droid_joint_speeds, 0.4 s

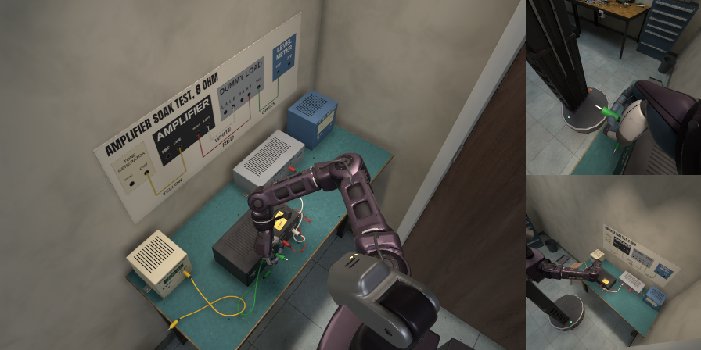R joints 76 60 -105 93 117 -73 -59, 344 -246 216, -47 -22 -86, -7 97 -21, 2, tips 14 28 90, 15 47 92, 5 37 53, -9 36 47, -18 35 43. Torso joints 868. Base. Camera 111 191 1234, 34 -52 -78, -85 -53 -2

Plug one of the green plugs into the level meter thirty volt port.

[0.11, 0.12, 0.01, -0.06, 0.31, 0.09, 0.69, 1.00, 0.000, 0.000, 0.000, 0.000, 0.000, 0.000, 0.000, 0.000, 0.000, 0.000, 0.000, 0.000, 0.000, 0.000, 0.000, 0.006, 0.000, 0.000, 0.000]
